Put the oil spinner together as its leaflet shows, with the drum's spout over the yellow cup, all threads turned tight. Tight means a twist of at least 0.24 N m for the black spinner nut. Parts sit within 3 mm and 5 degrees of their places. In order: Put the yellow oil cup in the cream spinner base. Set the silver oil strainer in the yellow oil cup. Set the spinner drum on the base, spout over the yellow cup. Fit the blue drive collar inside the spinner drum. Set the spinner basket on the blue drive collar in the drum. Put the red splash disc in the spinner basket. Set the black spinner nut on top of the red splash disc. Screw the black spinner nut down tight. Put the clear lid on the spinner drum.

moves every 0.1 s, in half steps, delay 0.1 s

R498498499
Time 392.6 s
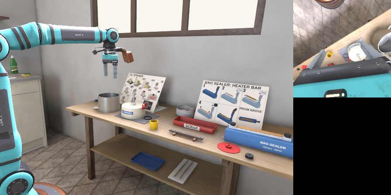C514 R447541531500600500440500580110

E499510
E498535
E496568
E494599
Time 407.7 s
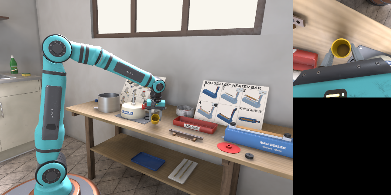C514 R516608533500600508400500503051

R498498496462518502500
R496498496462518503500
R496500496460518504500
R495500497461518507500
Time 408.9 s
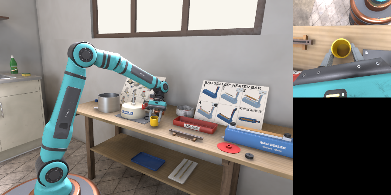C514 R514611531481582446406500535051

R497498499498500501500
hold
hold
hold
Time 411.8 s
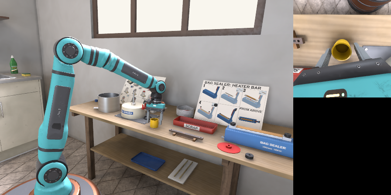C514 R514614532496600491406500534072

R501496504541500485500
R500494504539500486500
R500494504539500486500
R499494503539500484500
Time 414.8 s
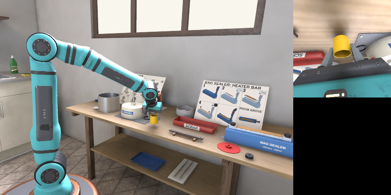C514 R514603536514587546404500528051

R480476559500460500500
R479488561502458502500
R477492561502458502500
R477492561500458502500
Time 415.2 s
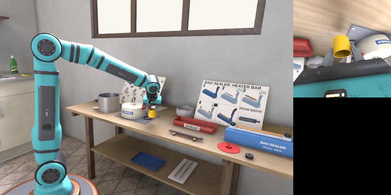C514 R511599548501588548400500502051

R477492562500458500500
R479492560500456500500
R479496557502458500500
R479510555502460500500
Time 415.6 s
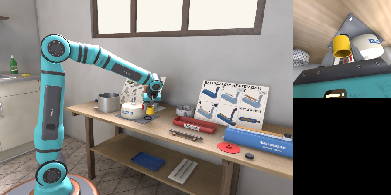C514 R507598559488588546403500474051

R480524551502464501500
R486542537500472500500
R492548523500484500500
R496534509500492500500
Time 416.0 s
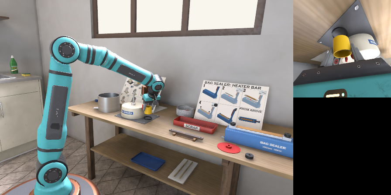C514 R504604568478588543411500454051

hold
R498500499
hold
hold
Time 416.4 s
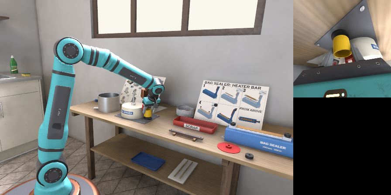C514 R504607569477588542412500452051

hold
R498502499
R498508499
R498510499
R498510499
R498510499
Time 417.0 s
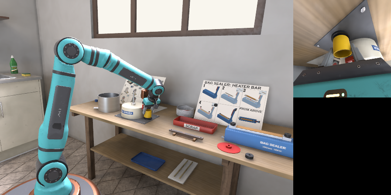C514 R504609569477588542412500452051

R498510499
R500510500
R500506500
hold
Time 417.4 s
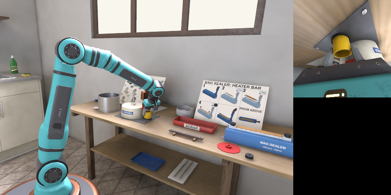C514 R504611569477588542412500452051

hold
R498500499500502500511
hold
hold
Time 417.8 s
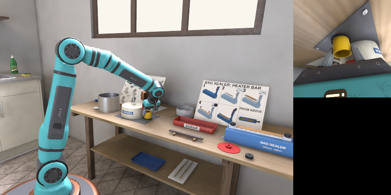C514 R504611569477587543412500453062

hold
hold
hold
R498476499
R501452498
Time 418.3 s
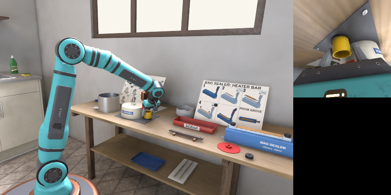C514 R504611569477587543412500453062

R504428497
R512420495500504500500
R538418489500512500500
R566426478500522500500
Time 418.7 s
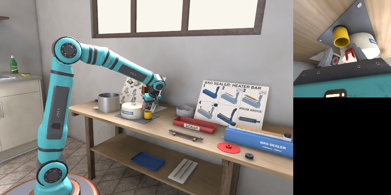C514 R507597568479588543410500456062

R593442470502532501500
R610460466502538501500
R619478462502540501500
R621488460500540500500
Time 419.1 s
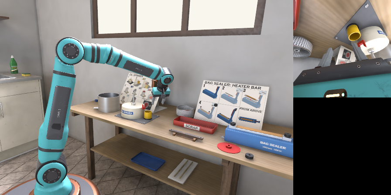C514 R526588562488587548403499477062

R620498461500540498500
R621502460500542498500
R621504460502542498500
R622504460502542498500
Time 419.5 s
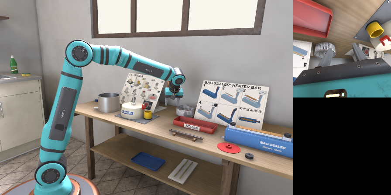C514 R549588554501587550400499503062

R623506460502542498500
R623506460500542498514
R623504459500542498500
R622504459501540498500
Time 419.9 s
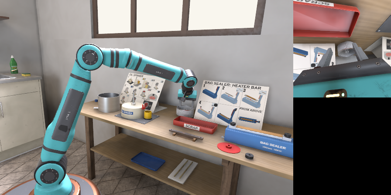C514 R573590547514586548405499530076

R621504458501540497500
R619504459501542497500
R620504458500542496500
R621504459500542496500
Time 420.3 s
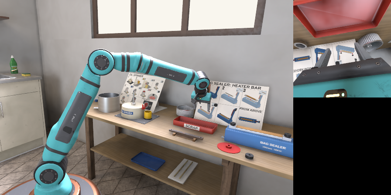C514 R596591539527586544416499554076

R621504459501542497500
R621506458500542497500
R620510459500542497500
R619516459500540497500
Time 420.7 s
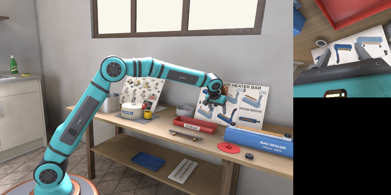C514 R619593530538586535433499574076

R615526458500540497500
R607536462500538497500
R580542472499528497500
R550544483499518497500
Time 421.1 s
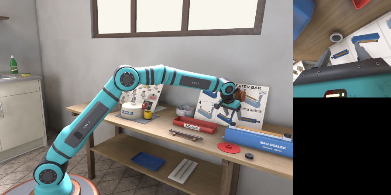C514 R639599523545585525452499588076

R523530492
hold
hold
hold
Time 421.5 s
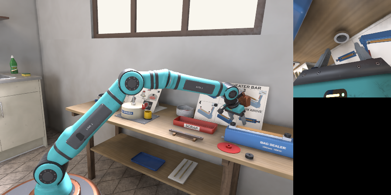C514 R642603522547585524455500590076

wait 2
R500514504
R505528507
R506540510
R505536507
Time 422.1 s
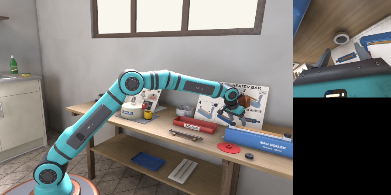C514 R643607523547585524455500590076

R500532504501500498500
R499526502
R497516501
R498506499
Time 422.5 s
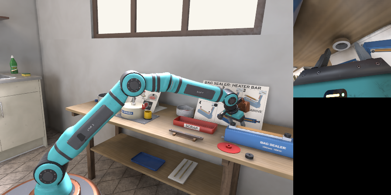C514 R644614524547585524455500590076

hold
hold
R497496501498500499460
R497496501498500499460
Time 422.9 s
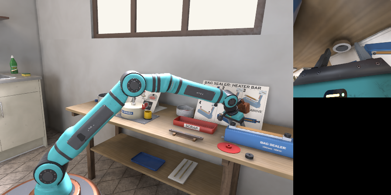C514 R644614523547585524455500590075

R497496501500500500460
R497496501500500500460
R498496499500500500490
R497496501500500500490
R497496501500500500490
